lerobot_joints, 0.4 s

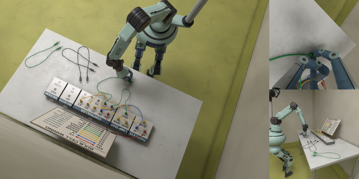R joints 40 43 110 53 49 -154, 369 -173 14, 19 53 -83, 31 77 56, 19, tips 0 28 102, 6 3 141, -17 7 147. Torso joints 269. Base. Camera 933 -253 1531, -31 8 -95, -9 99 11
{"j1.pos": 40.5, "j2.pos": 42.6, "j3.pos": 110.4, "j4.pos": 52.7, "j5.pos": 49.2, "j6.pos": -154.5, "grip.pos": 14, "thumb_x.pos": 0.0, "thumb_y.pos": 28.1, "thumb_z.pos": 101.9, "index_x.pos": 6.3, "index_y.pos": 2.7, "index_z.pos": 141.1, "middle_x.pos": -16.9, "middle_y.pos": 6.7, "middle_z.pos": 146.8, "t1.pos": 269.2, "forward.pos": 0.0, "left.pos": 0.0, "turn_left.pos": 0.0}

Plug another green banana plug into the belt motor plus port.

{"j1.pos": 40.4, "j2.pos": 42.8, "j3.pos": 110.5, "j4.pos": 52.9, "j5.pos": 48.9, "j6.pos": -154.8, "grip.pos": 3, "thumb_x.pos": 0.0, "thumb_y.pos": 28.1, "thumb_z.pos": 102.1, "index_x.pos": 1.0, "index_y.pos": 2.3, "index_z.pos": 138.1, "middle_x.pos": -10.4, "middle_y.pos": 5.7, "middle_z.pos": 144.6, "t1.pos": 269.3, "forward.pos": 0.0, "left.pos": 0.0, "turn_left.pos": 0.0}
